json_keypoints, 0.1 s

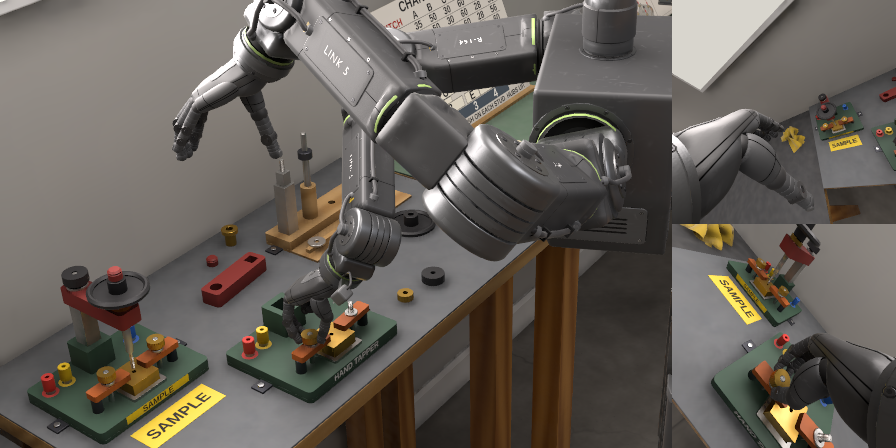R 443 106 68, 0 0 -100, 99 -17 0, 17, tips 10 24 104, 21 53 105, 4 54 105, -8 34 49, -18 34 44. L 440 311 471, 0 0 -100, -100 0 0, 81, tips 13 10 103, 18 -89 104, 3 -90 105, -11 -90 102, -24 -88 86. Base. Camera 3 1350 1010, 26 -83 -50, -96 -26 -7
{"right": {"points": [443.3, 105.7, 187.9, 424.7, 108.9, 68.0, 461.1, 102.6, 67.9], "thumb": [9.7, 24.2, 104.2], "index": [21.0, 53.3, 104.8], "middle": [3.8, 53.9, 105.0], "ring": [-8.1, 33.8, 48.8], "little": [-18.0, 33.6, 43.6]}, "left": {"points": [440.4, 311.8, 591.2, 390.1, 311.3, 471.2, 490.7, 311.5, 471.2], "thumb": [12.6, 10.4, 103.3], "index": [17.7, -89.0, 104.3], "middle": [3.3, -89.5, 105.2], "ring": [-10.5, -90.1, 102.1], "little": [-23.7, -87.9, 85.7]}, "base": [0.0, 0.0, 0.000]}

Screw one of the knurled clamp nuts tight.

{"right": {"points": [444.7, 105.4, 188.3, 433.4, 108.0, 68.3, 454.9, 102.7, 68.2], "thumb": [18.1, 55.8, 89.4], "index": [17.8, 38.4, 99.1], "middle": [4.1, 38.5, 97.6], "ring": [-8.2, 34.8, 47.9], "little": [-17.7, 33.7, 43.4]}, "left": {"points": [440.7, 311.5, 591.5, 390.4, 311.1, 471.5, 491.0, 311.2, 471.4]}, "base": [-0.1, 0.1, 0.001]}
